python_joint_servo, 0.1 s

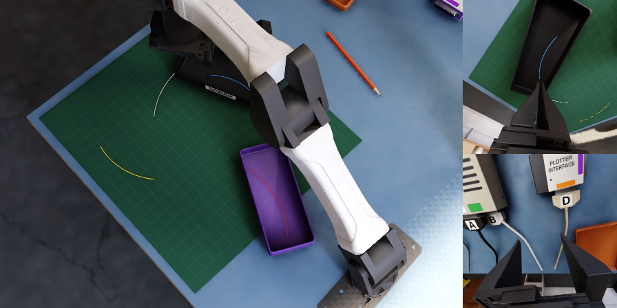R joints 2 27 73 82 93 -1, 397 -296 114, -3 -5 -100, -5 100 -5, 75. L joints 7 55 37 86 90 38, 511 218 62, 4 -1 -100, -52 85 -3, 4. Camera 97 587 1032, 25 -26 -93, -72 -69 0
right.servo_j([0.040, 0.463, 1.281, 1.432, 1.624, -0.013])
right.gripper.move(0.075)
left.servo_j([0.118, 0.953, 0.653, 1.495, 1.563, 0.665])
left.gripper.move(0.004)

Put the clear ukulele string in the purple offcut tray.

left.servo_j([0.052, 0.955, 0.642, 1.499, 1.560, 0.969])
